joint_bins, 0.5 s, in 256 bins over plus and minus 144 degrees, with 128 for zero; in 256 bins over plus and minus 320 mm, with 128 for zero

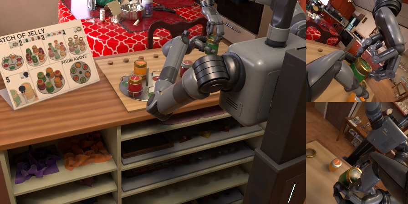R joints 97 50 -80 76 134 -114 -124, 542 -151 225, 2 2 -100, -100 6 -1, 51, tips 17 13 124, 27 80 124, 6 80 124, -14 42 56. L joints 35 18 -31 98 87 -48 38, 538 -149 180, -49 -85 -20, -87 50 0, 95, tips 16 9 123, 29 -102 125, 6 -102 124, -13 -40 67. Torso joints 654. Base. Camera -694 875 870, 73 -42 -54, -48 -88 4

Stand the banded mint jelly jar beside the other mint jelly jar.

138 125 115 133 123 127 99 95 128 128 128 128 128 128 128 128 128 128 128 128 128 128 128 128 128 128 128 251 128 128 128 128 128 128 128 128 128 128 128 128 128 128 128 128
